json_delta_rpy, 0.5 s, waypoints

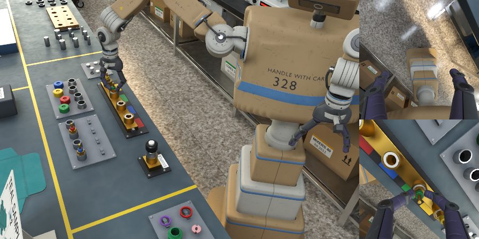R -63 -693 64, 0 0 -100, -12 -99 0, 17, tips 0 -16 146, 0 17 146. L 282 31 193, 0 0 -100, 0 -100 0, 126, tips 0 75 146, 0 -74 147. Base. Camera 1032 -276 828, -77 -10 -63, -15 99 4

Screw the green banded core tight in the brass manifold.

{"right": {"position": {"x": 0.0, "y": -1.0, "z": 0.7}, "rotation": {"roll": -0.1, "pitch": 0.3, "yaw": 13.6}, "grip": 0.20, "thumb": {"thumb_x": 0.0, "thumb_y": -5.4, "thumb_z": 0.4}, "index": {"index_x": 0.0, "index_y": 4.7, "index_z": 0.3}}, "left": {"position": {"x": -0.2, "y": -0.2, "z": 0.1}, "rotation": {"roll": -0.1, "pitch": 0.0, "yaw": 0.0}}}
